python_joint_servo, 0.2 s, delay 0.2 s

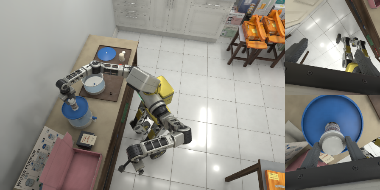R joints 100 36 -84 60 91 -104 -88, 561 -285 316, 0 0 -100, -92 -38 0, 58. L joints -7 137 20 79 135 -105 7, 369 400 508, 0 0 -100, 0 -100 0, 110. Torso joints 438. Base. Camera 469 626 1591, -27 -46 -85, -87 49 1
right.servo_j([1.738, 0.636, -1.468, 1.054, 1.588, -1.812, -1.538])
right.gripper.move(0.058)
left.servo_j([-0.118, 2.389, 0.353, 1.386, 2.364, -1.828, 0.128])
left.gripper.move(0.110)
torso.move(0.438)
base.move(0.000, 0.000, 0.000)

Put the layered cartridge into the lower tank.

right.servo_j([1.663, 0.665, -1.468, 1.106, 1.563, -1.744, -1.521])
right.gripper.move(0.052)
left.servo_j([-0.117, 2.388, 0.352, 1.387, 2.364, -1.828, 0.128])
